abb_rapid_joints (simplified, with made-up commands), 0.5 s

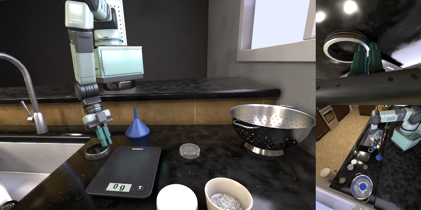R joints 30 86 -9 109 -39 -42 -3, 345 -225 25, 42 7 -91, -17 99 0, 9. Camera 909 -370 315, -78 56 -27, 60 80 -6
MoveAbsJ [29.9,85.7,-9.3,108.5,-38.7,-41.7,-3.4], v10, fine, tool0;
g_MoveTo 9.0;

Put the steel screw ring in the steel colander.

MoveAbsJ [26.6,80.6,-7.7,112.9,-36.4,-40.6,-3.3], v100, fine, tool0;
g_MoveTo 0.0;
